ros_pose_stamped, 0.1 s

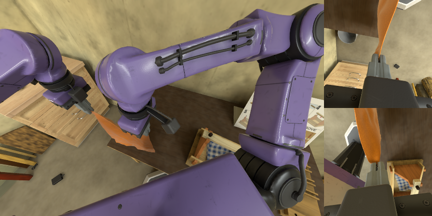R 269 -11 390, 1 0 -100, 77 -63 1, 2. L 417 172 382, 0 0 -100, -78 63 0, 2. Base. Head -17 55. Camera 119 -22 711, 55 -17 -82, -30 -95 0
right_pose: {position: {x: 0.2692, y: -0.0107, z: 0.3897}, orientation: {x: 0.903, y: 0.429, z: 0.002, w: 0.002}}
right_gripper: {position: 0.0017}
left_pose: {position: {x: 0.4168, y: 0.1720, z: 0.3819}, orientation: {x: 0.430, y: -0.903, z: 0.002, w: 0.000}}
left_gripper: {position: 0.0019}
base: {forward: 0.0000, left: 0.0000, turn_left: 0.000}
head: {pan: -0.305, tilt: 0.955}

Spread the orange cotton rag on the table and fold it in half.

right_pose: {position: {x: 0.2845, y: -0.0233, z: 0.3784}, orientation: {x: 0.903, y: 0.429, z: 0.002, w: 0.002}}
right_gripper: {position: 0.0034}
left_pose: {position: {x: 0.4327, y: 0.1598, z: 0.3722}, orientation: {x: 0.430, y: -0.903, z: 0.002, w: 0.000}}
left_gripper: {position: 0.0000}
base: {forward: 0.0003, left: 0.0000, turn_left: 0.001}
head: {pan: -0.304, tilt: 0.955}
